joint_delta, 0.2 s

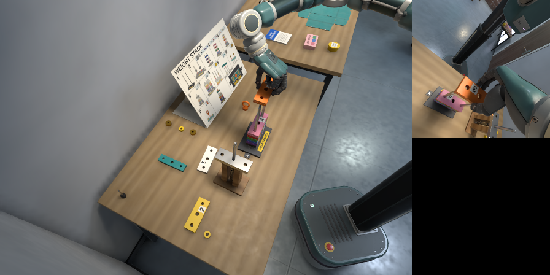R joints 91 61 -97 83 126 -101 -125, 463 -294 299, 5 11 -99, -83 56 2, 38, tips 16 10 125, 24 63 126, 6 62 126, -10 40 59, -20 38 54. Torso joints 765. Base. Camera 739 251 868, -6 -56 -82, -99 15 -4

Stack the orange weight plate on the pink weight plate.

R496499501498498500492485t502535493i498487496m499484492r500500500l501500500 B500500500
